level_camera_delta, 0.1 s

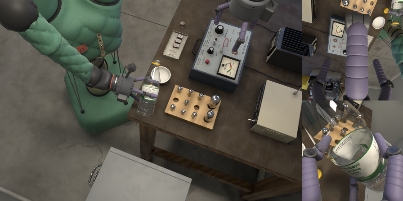R 40 894 449, 97 17 -20, 2 -80 -60, 81. L 248 572 480, 0 100 0, -92 0 -40, 102. Camera 1817, 3 90 43, 100 -3 0

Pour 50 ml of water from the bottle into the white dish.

R508517499477500507490 L500500500500500500500
